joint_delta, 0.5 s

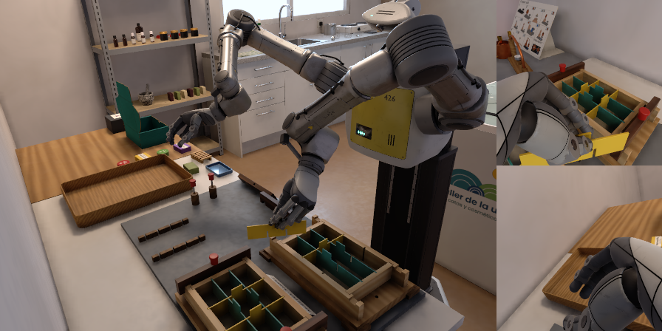R joints 119 76 -120 121 -138 72 -3, 658 -348 1025, 79 20 -57, 24 -97 0, 30, tips 15 28 134, 25 73 135, 7 74 135, -11 44 71. L joints 118 39 -114 116 -120 78 1, 610 91 935, 54 -28 -79, -49 -87 -2, 0, tips 17 -42 134, 26 -57 136, 7 -57 136, -11 -47 60. Torso joints 619. Base. Camera 1069 687 1449, -49 -75 -43, -82 57 -6

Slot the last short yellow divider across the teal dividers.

R500500500500500500500501t500500500m500500500r500500500 L501536469582604628658500t501491497i499505498m499504498r500500500 B500500500
